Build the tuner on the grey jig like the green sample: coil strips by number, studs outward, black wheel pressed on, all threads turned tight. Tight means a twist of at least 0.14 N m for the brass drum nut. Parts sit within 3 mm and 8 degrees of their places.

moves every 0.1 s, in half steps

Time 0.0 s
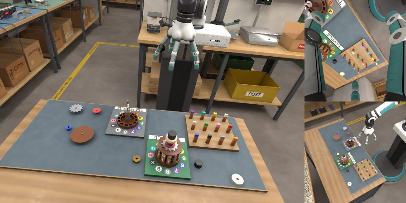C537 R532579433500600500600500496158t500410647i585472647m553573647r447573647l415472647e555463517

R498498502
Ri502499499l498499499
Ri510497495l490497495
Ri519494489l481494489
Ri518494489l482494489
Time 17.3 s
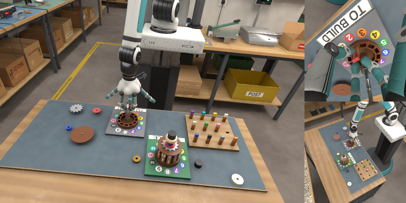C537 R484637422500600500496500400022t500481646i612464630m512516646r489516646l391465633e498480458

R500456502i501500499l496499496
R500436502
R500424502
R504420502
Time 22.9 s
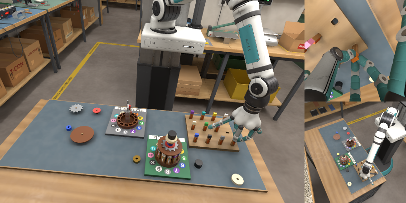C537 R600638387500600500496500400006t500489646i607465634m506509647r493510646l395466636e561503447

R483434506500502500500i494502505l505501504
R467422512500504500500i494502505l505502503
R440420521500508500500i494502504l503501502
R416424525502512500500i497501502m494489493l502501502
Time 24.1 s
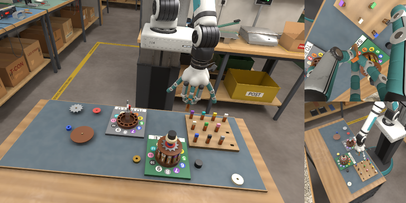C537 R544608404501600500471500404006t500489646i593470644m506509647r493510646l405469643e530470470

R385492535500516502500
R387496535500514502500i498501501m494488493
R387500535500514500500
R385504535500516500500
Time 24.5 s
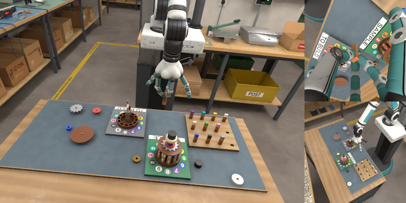C537 R520607411501600499460500408006t500489646i591471645m506508647r493510646l405469643e520466476

R385510535500516502500
R387516535500514502500
R395524534500514502500
R407530529500512502500
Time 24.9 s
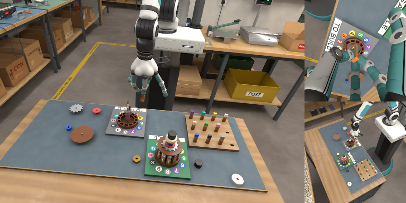C537 R497612418501600499450500413006t500489646i590471645m506508647r493510646l405469643e512466477

R432542522500508502500
R455554513500506502500
R479566506
R492570503
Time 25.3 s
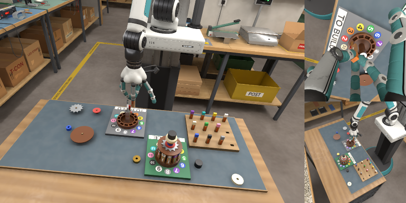C537 R489624420501600500447500415006t500489646i590471645m506508647r493510646l405469643e505471469

R498560502
R498544502
R500524502
hold
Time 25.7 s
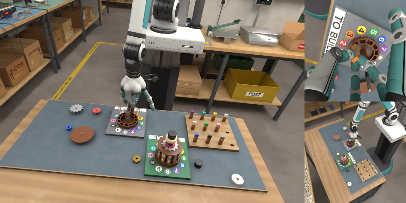C537 R489632420500600500447500415006t500489646i590471645m506508647r493510646l405469643e502477460

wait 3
Ri499500500m494487492r504492495
hold
R500500502
hold
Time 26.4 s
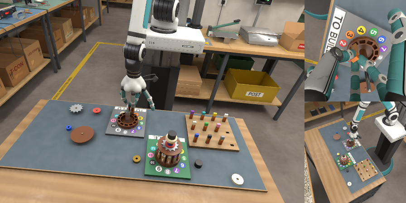C537 R489632420500600500447500415006t500489646i589471645m506508647r493509646l405469643e502477460

hold
hold
R500498502500504500500
R502500500500510500500
R502502500500510500500
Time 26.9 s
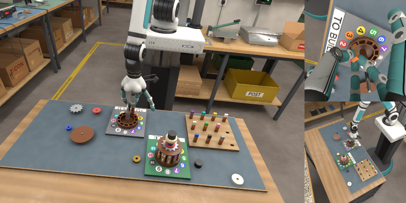C537 R489633420500600500445500416006t500489646i589471645m506508647r493509646l405469643e502477460

R502504500500506500500
R500506502
R498506502
R498506502
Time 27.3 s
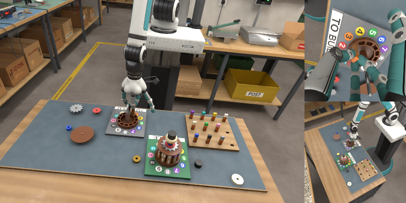C537 R489634420500600500442500418006t500489646i589471645m506508647r493509646l405469643e502478459

R500506502
R500506502
R500506502
R498508502
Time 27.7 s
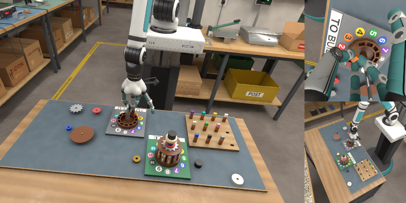C537 R489636420500600500442500418006t500489646i589471645m506508647r493509646l405469643e502479458

R498508502
Rt500506497m497493496r502496498l497499498
R500502500t500499500m500499500r500499500l499500500
Rm500501500r500501500
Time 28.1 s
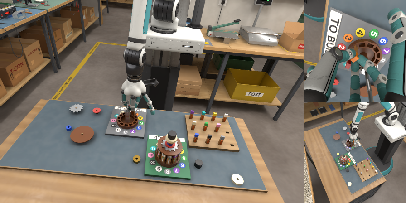C537 R489637420500600500442500418007t500488647i589471645m506508647r493510646l406469644e501480457

Rm501501500r500501500
Rt500500499r499501499
Rt500499500i502500499m501501500r499501500
Rt500495500i506498497m504505500r497504500l496498497
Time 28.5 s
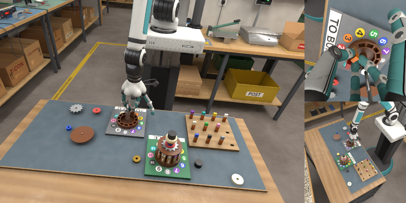C537 R489637420500600500442500418010t500487646i589471645m507510647r492511646l405469643e501480456

R498496502t500493500i513496493m506508499r496506500l490497493
R498474502t500495500i513496492m504506500l488496491
R500448502i513496491m502503500r498502501l488496490
R500422504i511496491r500500501l493497494
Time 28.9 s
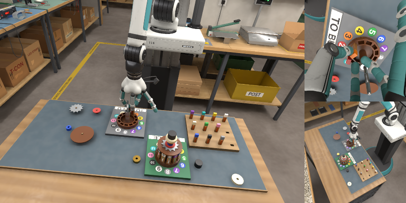C537 R489632420500600500442500418023t500480647i603467637m512516647r488516646l394466635e503477461

R502410504i509497493l494498494
R514418502500498500500i506498495
R530438503502494500500l497499497
R557460504502490500500
